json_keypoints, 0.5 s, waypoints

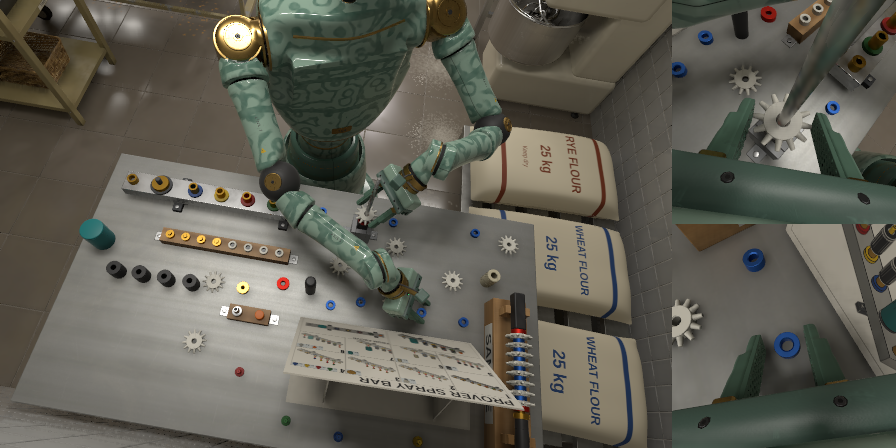R 705 54 16, 44 54 -71, 78 -62 1, 38. L 463 -27 128, 11 -71 -70, -99 -14 -1, 55. Base. Camera 850 -274 1029, -38 17 -91, 27 96 6
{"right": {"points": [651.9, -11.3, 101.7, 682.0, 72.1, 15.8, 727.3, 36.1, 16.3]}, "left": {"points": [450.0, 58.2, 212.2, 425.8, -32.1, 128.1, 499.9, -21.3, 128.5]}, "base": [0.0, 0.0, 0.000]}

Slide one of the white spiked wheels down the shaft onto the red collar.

{"right": {"points": [652.3, -11.4, 101.4, 682.5, 71.9, 15.5, 727.7, 36.0, 16.0]}, "left": {"points": [450.1, 58.5, 203.8, 431.4, -30.9, 119.5, 495.6, -21.2, 119.9]}}
